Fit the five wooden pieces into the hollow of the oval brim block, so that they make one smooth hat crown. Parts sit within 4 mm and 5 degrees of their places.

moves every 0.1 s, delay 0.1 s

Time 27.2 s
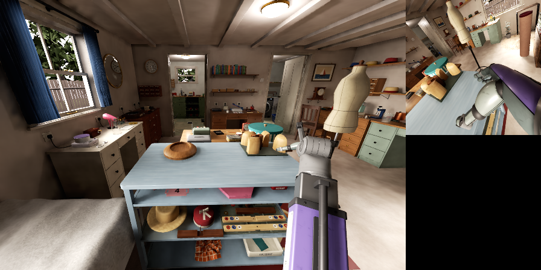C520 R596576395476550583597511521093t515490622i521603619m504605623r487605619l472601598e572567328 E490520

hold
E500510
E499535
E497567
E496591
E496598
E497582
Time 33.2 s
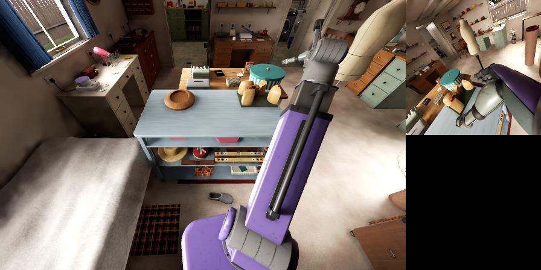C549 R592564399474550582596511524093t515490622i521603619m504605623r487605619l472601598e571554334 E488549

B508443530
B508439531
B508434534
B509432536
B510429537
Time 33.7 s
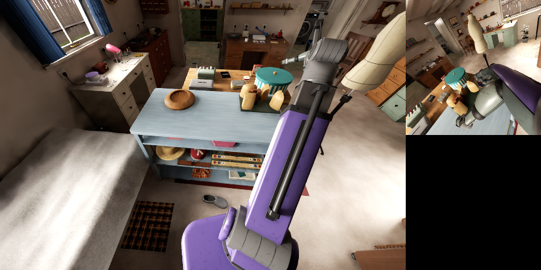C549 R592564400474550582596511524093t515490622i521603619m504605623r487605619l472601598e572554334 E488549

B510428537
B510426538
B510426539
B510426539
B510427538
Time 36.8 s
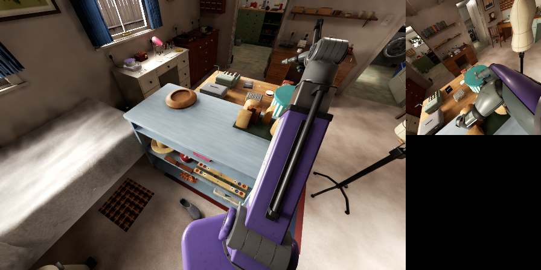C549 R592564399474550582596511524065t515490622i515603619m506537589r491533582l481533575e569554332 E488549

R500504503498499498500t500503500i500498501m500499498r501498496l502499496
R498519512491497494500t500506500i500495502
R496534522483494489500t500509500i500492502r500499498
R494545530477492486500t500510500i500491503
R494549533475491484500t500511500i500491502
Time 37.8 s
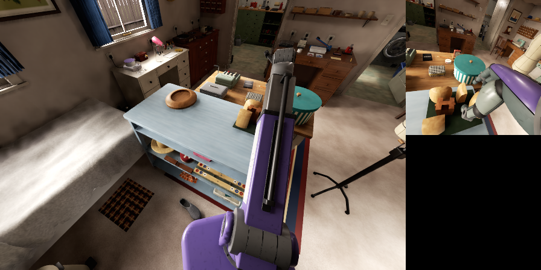C549 R588605423493596527588494547031t515513622i516582623m506536587r491531579l482532571e563570371 E488549

R492553534474488484500t500504500i499489500
R492553533475487485500t500505500
R492553533475487485500t500507500i500495500
R493553533474487485500t500507500i500498500
R492552531475487485500t500502499i501492499m500500499r500500499
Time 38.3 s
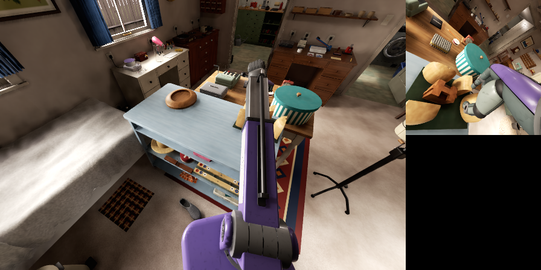C549 R585633439519596482573499568017t515522622i515570623m506536587r491531579l482532571e554589402 E488549

R493545526479489488500t500499500i500499500m500501500
R495533519485492491500t500502500i500501500m500501500
R498516510492495495500t501509498i501494499m500499499r500500498l500500499
R500504502t500503500i500502500m500499500r500500499l501500500
hold
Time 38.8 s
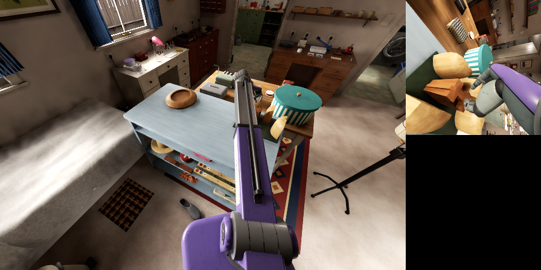C549 R584647447535586463565506576008t516528621i516565622m506536586r491531577l482532570e548603417 E488549

Rl500500501
Rl500500501
hold
hold
R500497498
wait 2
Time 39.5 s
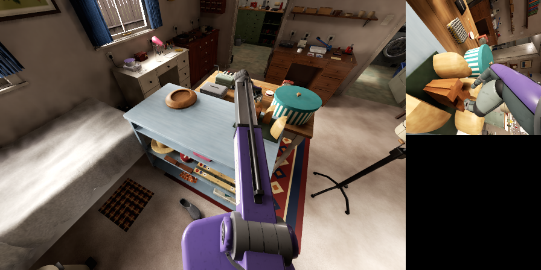C549 R583647446535586463565506576013t515525622i515570623m506536587r492531578l481532571e548603417 E488549

hold
R504510496
R506521494
R507526494501499500500
R505523495
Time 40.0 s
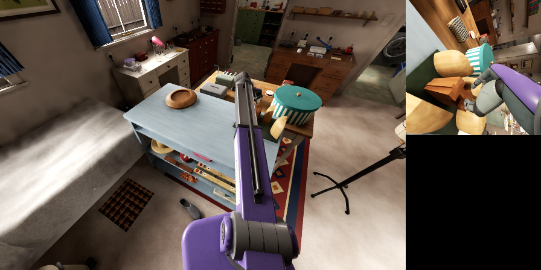C549 R585653445535586463564506576013t515525622i515570623m506536587r492531578l481532571e550609415 E488549

R503514496
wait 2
R500499499
hold
Rt500504500i500497500
Rt500506500i500496500
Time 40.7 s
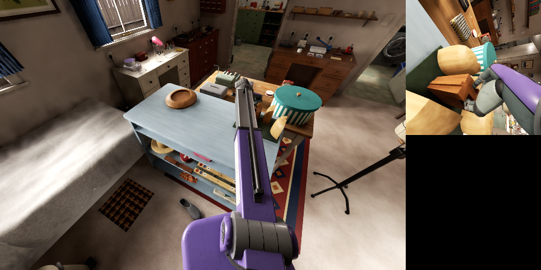C549 R586658444535586464564506577012t515526622i515570623m506536587r492531578l481532571e550612414 E488549

Ri500495500
Rt499505500i500495499
Rt500504500i501495499
Rt500504500i500498500
Rt500499500i500503501
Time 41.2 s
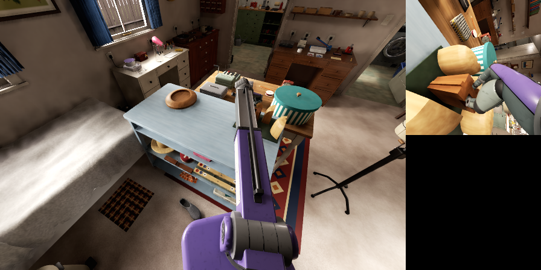C549 R586658444535586464564506577002t515532622i516563622m506536587r492531578l481532571e550612414 E488549

Rt500505498i500501500m500500499l501500499
Rt501511496i501493499m500499496r500499496l501500497
Rt502515494i502488497m500498496l502499496
Rm500498496r500499496l502499496
Rt502514496i502487497m500498496r500499496l502500496
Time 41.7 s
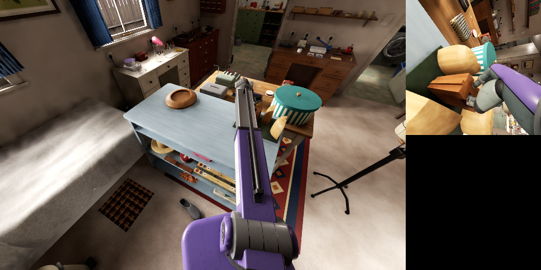C549 R586658444535586464564506577000t515536621i516564622m506534583r492530574l483531567e550612414 E488549

R500494499t501513496m500499496r500499496l502500496
R500484499m500499496r500499496l501499496
R501476499i502486496m501499496r500499496l501499496
R501473499m501499496r500499496l500500496
R500478499m500499496r500499496
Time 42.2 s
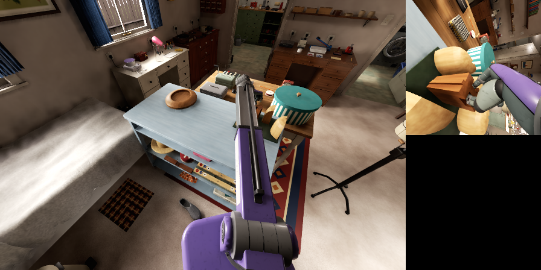C549 R586650444535587464564506577000t516536621i517564622m507532576r492529569l483530560e550606414 E488549

Ri501486497m500499496r500499496l500500498
R500495499
Rm500500497r500500497l501501499
hold
R499497501
